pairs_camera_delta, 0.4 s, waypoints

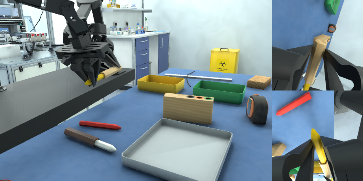R -123 -25 655, 21 85 49, -89 -4 45, 12. L -67 -71 762, 80 55 -23, 38 -77 -51, 22. Camera 1123, -2 -95 -30

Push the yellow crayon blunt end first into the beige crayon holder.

R: position x=+10 y=-5 z=+14 rotation rx=+0.1 ry=+0.2 rz=-0.1 grip=-10 | L: position x=+1 y=+0 z=+0 rotation rx=+0.0 ry=-0.2 rz=-0.1 grip=-10
